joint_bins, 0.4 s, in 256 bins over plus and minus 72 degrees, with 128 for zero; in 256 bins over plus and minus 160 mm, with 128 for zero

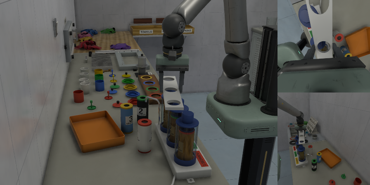R joints -22 7 12 115 -2 58 -47, 384 220 271, 0 0 -100, 99 -16 0, 57. Torso joints 580. Base. Camera 635 1209 660, -12 -92 -37, -99 13 0

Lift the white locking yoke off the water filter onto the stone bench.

124 154 120 97 126 133 173 111 128 128 128 128
